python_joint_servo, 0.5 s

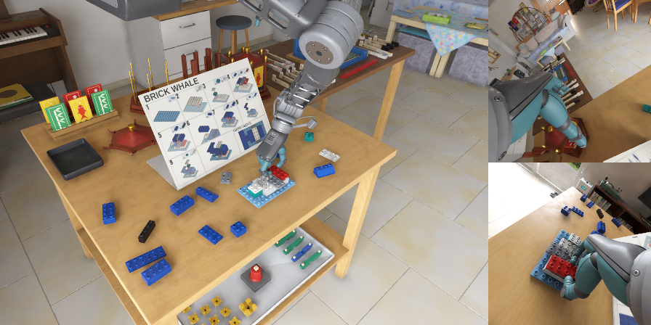R joints 46 58 -108 97 -104 64 45, 210 -347 30, 10 -4 -99, -99 -1 -10, 17, tips 15 23 106, 17 65 108, 6 45 65, -10 42 58. L joints 69 17 -84 112 34 -97 88, 457 -51 377, 0 0 -100, -100 0 0, 96, tips 15 12 123, 21 -106 124, 4 -106 125, -13 -107 122. Torso joints 537. Base. Camera -417 -931 747, 51 59 -62, 76 -65 0
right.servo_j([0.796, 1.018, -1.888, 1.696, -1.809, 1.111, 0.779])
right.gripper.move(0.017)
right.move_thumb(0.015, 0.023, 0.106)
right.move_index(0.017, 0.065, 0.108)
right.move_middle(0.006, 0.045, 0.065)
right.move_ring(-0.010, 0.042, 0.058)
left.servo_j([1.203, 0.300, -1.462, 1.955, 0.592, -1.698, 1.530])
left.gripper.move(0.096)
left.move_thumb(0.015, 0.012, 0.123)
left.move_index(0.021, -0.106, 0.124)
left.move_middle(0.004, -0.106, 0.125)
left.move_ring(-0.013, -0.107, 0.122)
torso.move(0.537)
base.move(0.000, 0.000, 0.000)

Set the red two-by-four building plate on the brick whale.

right.servo_j([0.800, 1.024, -1.887, 1.705, -1.811, 1.115, 0.782])
right.gripper.move(0.002)
right.move_thumb(0.015, 0.025, 0.105)
right.move_index(0.018, 0.061, 0.106)
